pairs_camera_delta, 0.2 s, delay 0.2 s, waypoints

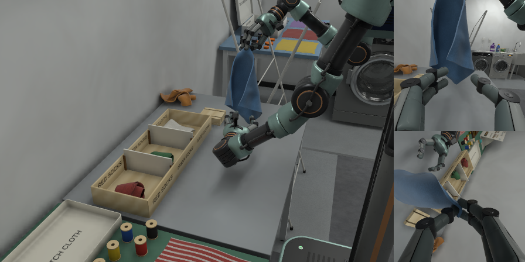R 183 -310 1404, -67 74 -6, -55 -54 -64, 0, tips 0 -8 147, 12 4 148, -12 5 147. L 169 -49 1386, 32 -50 80, 95 15 -28, 39, tips 0 29 146, 12 -27 147, -12 -28 147. Base. Camera 800, -1 -87 -50

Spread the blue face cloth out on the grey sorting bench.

R: position x=-3 y=+0 z=-1 rotation rx=+0.7 ry=-3.4 rz=-3.1 thumb thumb_x=+0 thumb_y=+16 thumb_z=-8 index index_x=+0 index_y=-14 index_z=-7 middle middle_x=+0 middle_y=-12 middle_z=-6 | L: position x=+1 y=-2 z=-2 grip=+1 thumb thumb_x=+0 thumb_y=-1 thumb_z=+0 index index_x=+0 index_y=+1 index_z=+0 middle middle_x=+0 middle_y=+1 middle_z=+0 | base forward=+0 left=+0 turn_left=+0.0
